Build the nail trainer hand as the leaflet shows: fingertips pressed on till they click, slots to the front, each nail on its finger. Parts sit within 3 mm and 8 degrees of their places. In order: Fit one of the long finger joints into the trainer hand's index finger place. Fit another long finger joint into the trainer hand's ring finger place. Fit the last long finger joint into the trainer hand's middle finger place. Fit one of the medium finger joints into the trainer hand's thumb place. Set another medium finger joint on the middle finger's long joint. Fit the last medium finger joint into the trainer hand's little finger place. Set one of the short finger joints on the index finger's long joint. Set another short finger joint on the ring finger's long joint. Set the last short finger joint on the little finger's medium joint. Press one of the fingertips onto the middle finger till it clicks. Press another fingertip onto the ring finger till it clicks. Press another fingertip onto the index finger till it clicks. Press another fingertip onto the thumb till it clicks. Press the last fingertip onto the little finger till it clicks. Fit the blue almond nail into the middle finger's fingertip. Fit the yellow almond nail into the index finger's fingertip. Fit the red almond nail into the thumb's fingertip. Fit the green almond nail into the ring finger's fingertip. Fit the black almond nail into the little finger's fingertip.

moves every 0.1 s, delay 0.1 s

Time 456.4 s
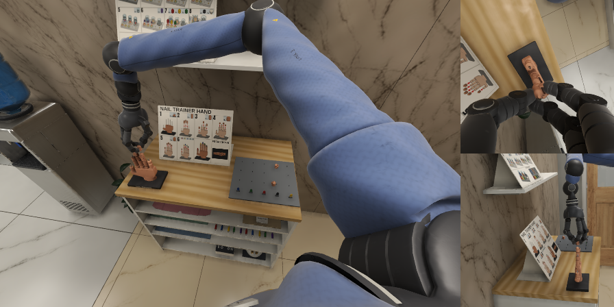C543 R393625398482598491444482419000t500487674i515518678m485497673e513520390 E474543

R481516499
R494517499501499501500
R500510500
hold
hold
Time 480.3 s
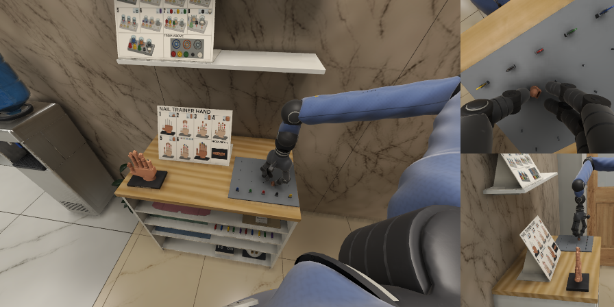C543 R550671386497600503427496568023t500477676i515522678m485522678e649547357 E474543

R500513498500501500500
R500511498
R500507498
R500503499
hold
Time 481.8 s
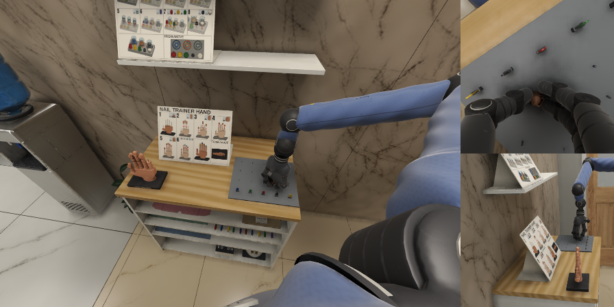C543 R550677386497600503428496569009t500482676i515509678m485517679e648549357 E474543

Rt500511497i500496498m500490497
Rt500511496i500496498
R499496498m500490497
R499492498t500509497m500489496
R499490499
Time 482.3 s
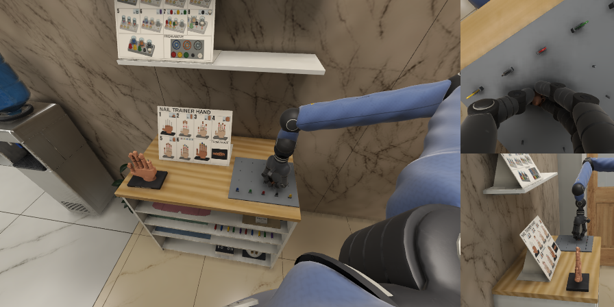C543 R550675386497600503428496569004t500485676i515505676m485517679e648549357 E474543

R499491499
hold
R500497499
hold
hold
R492493499500497500500t500511495i500498499m500486494
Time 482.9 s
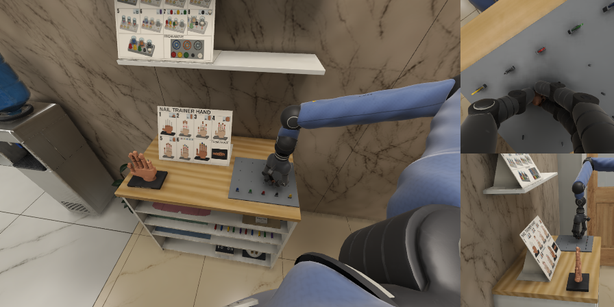C543 R550673386497600503428496569004t500485677i515505676m485517679e649549356 E474543

R483488500500492500500t500519491i500491496m500479491
R468485501500484499500t500527486i500486493m500473488e476488523
R455485502499476499500e463484533
R447484504499472499500m500471487
R446484503499472499500
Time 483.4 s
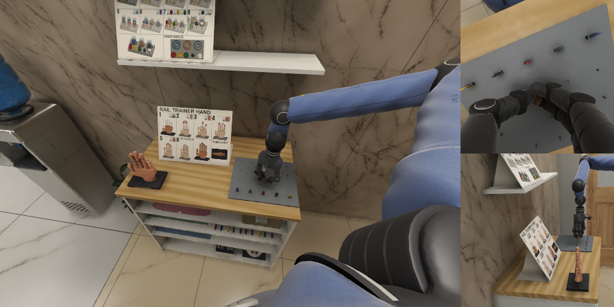C543 R535667387497600502412497546000t500487676i515498672m485518679e632542370 E474543

R446483503499472500500m500470486
R447484503499471500500e452485528
R446484503499471500500e450484526
R446483502499471501500e451486522
R446483503499471501500e450488520
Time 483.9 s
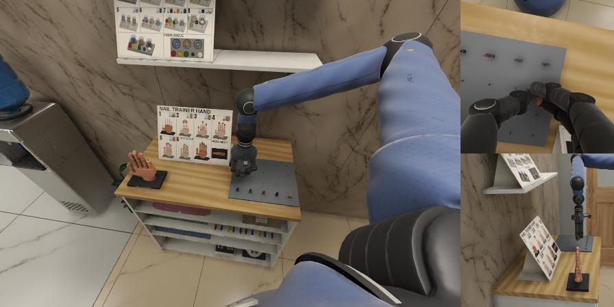C543 R506658389498600499400498495000t500487676i515498672m485518679e605533386 E474543

R446484503499471501500e450488518
R446485503499472501500e449487515
R447484503499472501500
R447483503499471502500
R446483503499471502500
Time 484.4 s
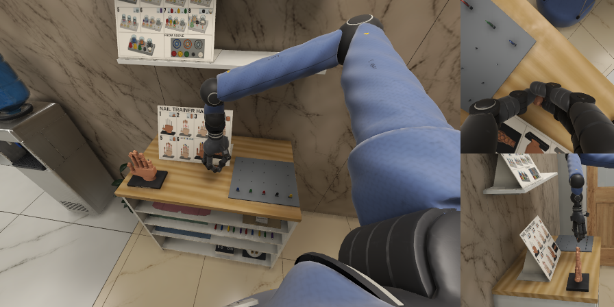C543 R480652391499600495414497449000t500487676i515498672m485518679e582527392 E474543

R446484503500472502500e448488506
R446484503500472502500t500524488e448485503
R446484503499471502500
R446484503499471502500
R446483504499472503500
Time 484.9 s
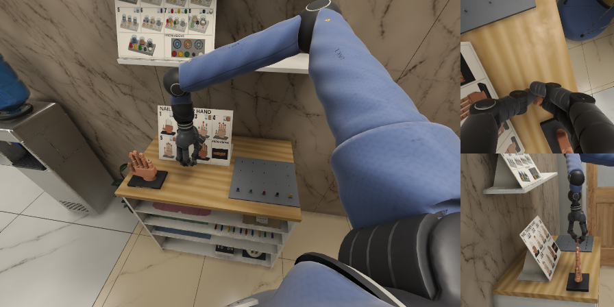C543 R452644393499600492453493412000t500487676i515498672m485518679e554520395 E474543

R447483503499472503500e450489495
R447484503499471503500e448487492
R446484503500471503500e446487489
R447485502500472503500
R451485502499474504500t500523488m500469485
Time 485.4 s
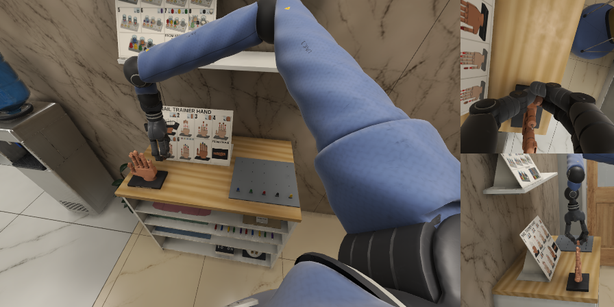C543 R423636395500599489505489401000t500487676i515498672m485518679e525513391 E474543

R463491502499480503500
R476499501500487502500
R488508500
R497513499501498501500
R500509499
